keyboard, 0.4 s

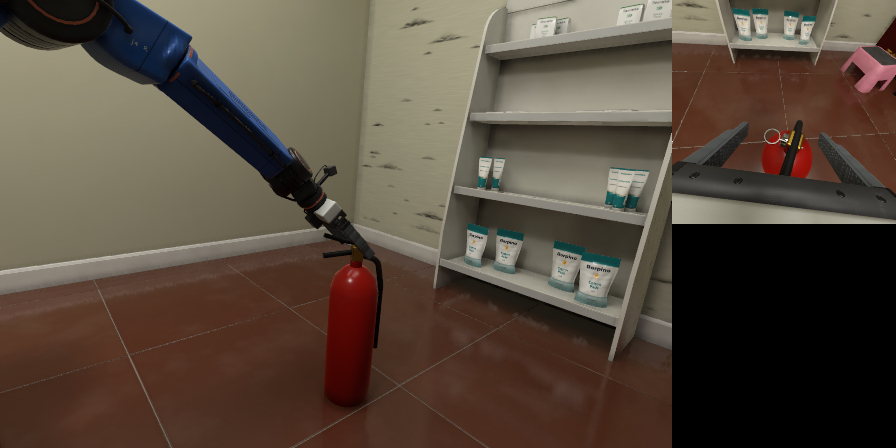R 67 275 933, 63 70 33, 47 0 -89, 128. Camera 710, 1 23 97, 100 -6 0

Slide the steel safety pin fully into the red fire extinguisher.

> a20 r47 s10 i1
